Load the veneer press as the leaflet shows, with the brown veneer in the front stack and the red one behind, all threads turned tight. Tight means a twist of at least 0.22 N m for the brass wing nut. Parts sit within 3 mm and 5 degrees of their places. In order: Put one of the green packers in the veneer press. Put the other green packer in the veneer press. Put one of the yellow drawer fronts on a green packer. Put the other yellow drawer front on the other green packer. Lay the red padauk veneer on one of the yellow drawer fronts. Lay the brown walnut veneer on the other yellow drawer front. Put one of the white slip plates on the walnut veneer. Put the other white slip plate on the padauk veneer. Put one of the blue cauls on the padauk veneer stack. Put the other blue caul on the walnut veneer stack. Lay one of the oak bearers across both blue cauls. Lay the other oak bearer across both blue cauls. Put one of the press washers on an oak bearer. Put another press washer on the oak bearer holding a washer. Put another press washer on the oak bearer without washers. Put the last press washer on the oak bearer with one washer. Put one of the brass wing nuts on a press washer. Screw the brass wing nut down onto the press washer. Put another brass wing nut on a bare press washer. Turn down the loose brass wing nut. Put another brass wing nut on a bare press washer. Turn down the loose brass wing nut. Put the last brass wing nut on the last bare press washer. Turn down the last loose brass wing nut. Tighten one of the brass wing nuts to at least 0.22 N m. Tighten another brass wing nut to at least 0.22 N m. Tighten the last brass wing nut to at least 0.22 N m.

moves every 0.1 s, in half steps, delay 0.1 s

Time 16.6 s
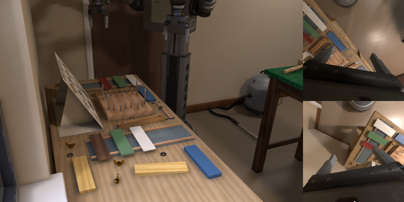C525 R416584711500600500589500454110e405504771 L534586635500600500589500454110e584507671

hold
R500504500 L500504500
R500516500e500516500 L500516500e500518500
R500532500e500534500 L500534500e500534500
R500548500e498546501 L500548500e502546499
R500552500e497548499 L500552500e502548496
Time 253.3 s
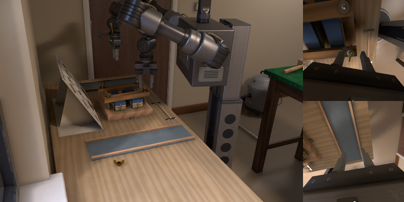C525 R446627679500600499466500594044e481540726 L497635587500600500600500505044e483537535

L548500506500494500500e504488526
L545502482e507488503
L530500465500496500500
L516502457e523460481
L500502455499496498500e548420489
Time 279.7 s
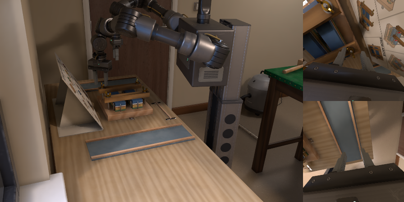C525 R446626679500600499466501594044e481540726 L435636589500600500403500526044e477550546

hold
hold
hold
L494486499498500501503
L498474501498496501500
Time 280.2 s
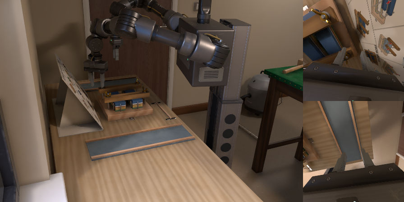C525 R446627679500600499466501594044e481540726 L433636587501600500403501524044e477550546

L514468515499482503500e510470505
L530476529501470502500e509472504
L531504528500470500500
L523534519500478500500
L512542509500488500500
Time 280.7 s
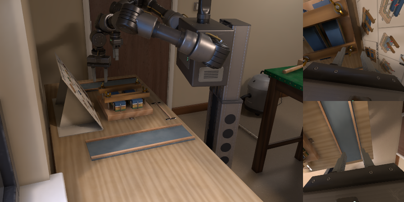C525 R446626679500600499466501594044e481540726 L439634592500600500400500504047e478548547

L503532501
L500516500
hold
L500498500500500500500
hold
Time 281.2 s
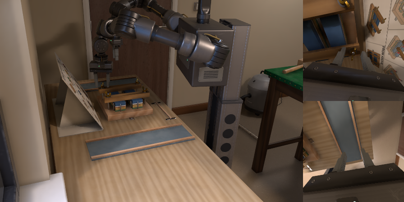C525 R446627679500600499466501594044e481540726 L439638592500600500400500502047e477551547

L500500500500500500460
L500500500500500500460
L502500499500500500460
hold
L500500500500500500468
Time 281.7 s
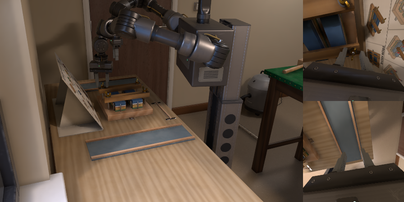C525 R446627679500600499466501594044e481540726 L439638592500600500400500502024e477551547

L500500500
L500500500500506500500
L500500500500538500500
L500500500500572500500
L500500500500588500500
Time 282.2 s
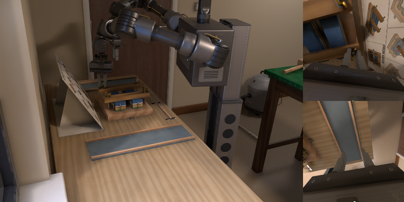C525 R446627679500600499466501594044e481540726 L439638592500600500402500520016e477549547

L500500500500588500500e509476511
L500500500500568500500
L502500499500544500500
L502500499500534500500
L502500499500532500500
